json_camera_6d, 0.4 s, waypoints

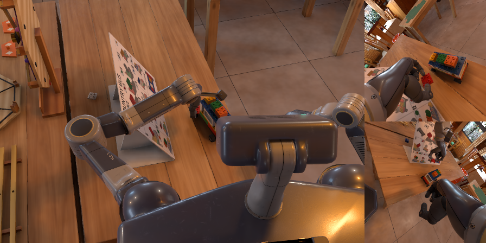R 315 63 1151, 0 64 77, -81 -45 38, 7, tips 18 31 107, 18 63 107, 7 43 74, -10 40 66, -21 39 60. L 41 -42 1309, 0 64 77, -14 76 -63, 16, tips 18 -24 108, 17 -66 109, 7 -45 63, -10 -42 56, -22 -41 51. Base. Camera 1129, 0 -64 -77
{"right": {"position": [0.315, 0.063, 1.151], "rotation": [-0.586, 0.624, -0.518, -0.810, -0.448, 0.378], "gripper": 0.007, "thumb": [0.018, 0.031, 0.107], "index": [0.018, 0.063, 0.107], "middle": [0.007, 0.043, 0.074], "ring": [-0.010, 0.040, 0.066], "little": [-0.021, 0.039, 0.060]}, "left": {"position": [0.041, -0.042, 1.309], "rotation": [0.990, 0.107, -0.089, -0.139, 0.762, -0.632], "gripper": 0.016, "thumb": [0.018, -0.024, 0.108], "index": [0.017, -0.066, 0.109], "middle": [0.007, -0.045, 0.063], "ring": [-0.010, -0.042, 0.056], "little": [-0.022, -0.041, 0.051]}, "base": [0.000, 0.000, 0.000]}

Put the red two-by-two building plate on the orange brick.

{"right": {"position": [0.315, 0.064, 1.152], "rotation": [-0.586, 0.624, -0.517, -0.810, -0.448, 0.378], "gripper": 0.007, "thumb": [0.018, 0.031, 0.107], "index": [0.018, 0.063, 0.107], "middle": [0.006, 0.044, 0.075], "ring": [-0.010, 0.040, 0.066], "little": [-0.021, 0.039, 0.059]}, "left": {"position": [0.070, -0.064, 1.290], "rotation": [0.903, 0.331, -0.273, -0.429, 0.694, -0.578], "gripper": 0.001, "thumb": [0.018, -0.037, 0.102], "index": [0.020, -0.050, 0.101], "middle": [0.007, -0.045, 0.063], "ring": [-0.010, -0.042, 0.057], "little": [-0.021, -0.041, 0.052]}, "base": [0.000, 0.000, 0.000]}
